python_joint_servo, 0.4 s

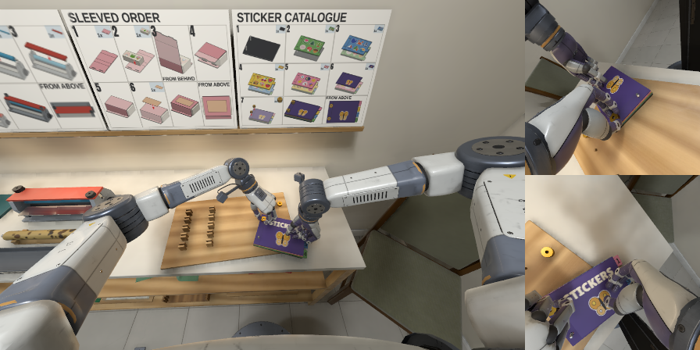R joints 91 40 -118 121 75 -69 166, 405 -118 50, -7 56 -83, 11 -82 -56, 13, tips 15 33 124, 23 61 125, 6 61 125, -10 40 66, -21 39 59. L joints 61 20 -77 80 100 -73 -71, 470 -20 44, -2 -3 -100, 54 84 -3, 10, tips 18 -35 123, 24 -59 124, 5 -61 125, -10 -41 58, -21 -41 52. Torso joints 729. Base. Head -3 45. Camera 129 -2 622, 70 -3 -71, -4 -100 0
right.servo_j([1.585, 0.700, -2.061, 2.105, 1.306, -1.199, 2.900])
right.gripper.move(0.013)
right.move_thumb(0.015, 0.033, 0.124)
right.move_index(0.023, 0.061, 0.125)
right.move_middle(0.006, 0.061, 0.125)
right.move_ring(-0.010, 0.040, 0.066)
right.move_little(-0.021, 0.039, 0.059)
left.servo_j([1.067, 0.351, -1.338, 1.402, 1.739, -1.279, -1.247])
left.gripper.move(0.010)
left.move_thumb(0.018, -0.035, 0.123)
left.move_index(0.024, -0.059, 0.124)
left.move_middle(0.005, -0.061, 0.125)
left.move_ring(-0.010, -0.041, 0.058)
left.move_little(-0.021, -0.041, 0.052)
torso.move(0.729)
base.move(0.000, 0.000, 0.000)
head.move(-0.044, 0.794)

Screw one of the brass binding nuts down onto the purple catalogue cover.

right.servo_j([1.575, 0.706, -2.065, 2.100, 1.302, -1.183, 2.892])
right.gripper.move(0.020)
right.move_index(0.025, 0.066, 0.126)
right.move_middle(0.007, 0.069, 0.128)
left.servo_j([1.198, 0.040, -1.470, 0.982, 1.813, -1.781, -2.064])
left.gripper.move(0.000)
left.move_thumb(0.014, -0.050, 0.117)
left.move_index(0.022, -0.053, 0.122)
left.move_middle(0.005, -0.051, 0.121)
left.move_ring(-0.010, -0.041, 0.057)
torso.move(0.727)
